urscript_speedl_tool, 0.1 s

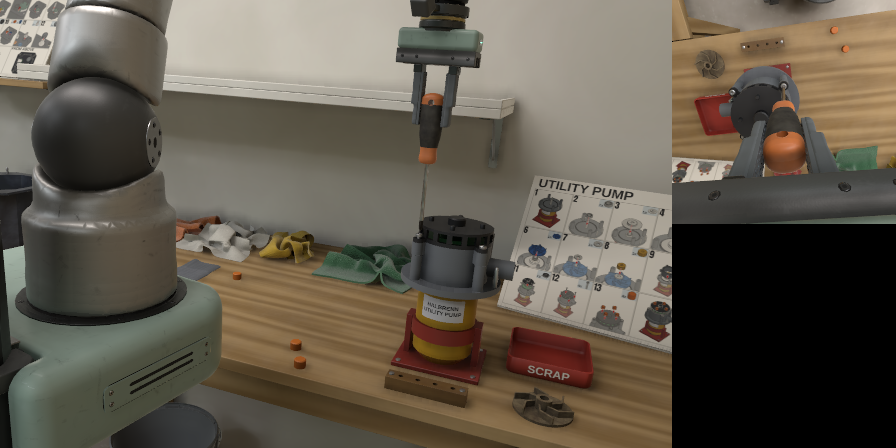R 142 49 838, -1 100 0, -92 -1 39, 31. Base. Camera 448, 2 25 97, 100 -7 0

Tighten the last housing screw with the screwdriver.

speedl(in_tool([0.008, -0.002, -0.001, 0.03, 0.04, -2.27]), a=5)
rq_move(205)
set_base([0.000, 0.000, 0.00])
